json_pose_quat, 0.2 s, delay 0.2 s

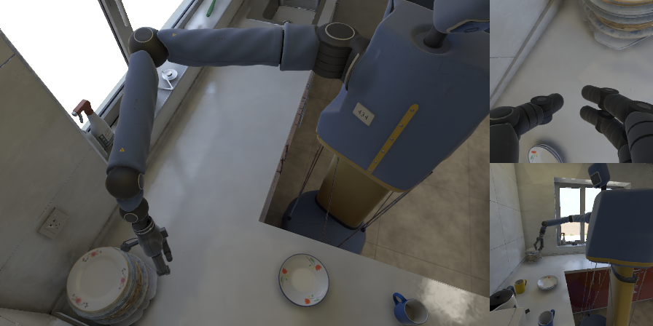R 843 -257 253, 17 36 -92, -38 -84 -39, 22, tips 0 -22 175, 15 23 177, -15 23 177. Base. Camera 807 95 1253, -36 -37 -86, -69 73 -2
{"arm": {"position": [0.843, -0.257, 0.253], "rotation": [0.196, -0.957, 0.208, -0.045], "gripper": 0.022, "thumb": [0.000, -0.022, 0.175], "index": [0.015, 0.023, 0.177], "middle": [-0.015, 0.023, 0.177]}, "base": [0.000, 0.000, 0.000]}

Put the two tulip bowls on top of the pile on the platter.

{"arm": {"position": [0.773, -0.167, 0.230], "rotation": [0.268, -0.962, 0.044, -0.012], "gripper": 0.028, "thumb": [0.000, -0.026, 0.176], "index": [0.015, 0.025, 0.178], "middle": [-0.015, 0.025, 0.178]}}
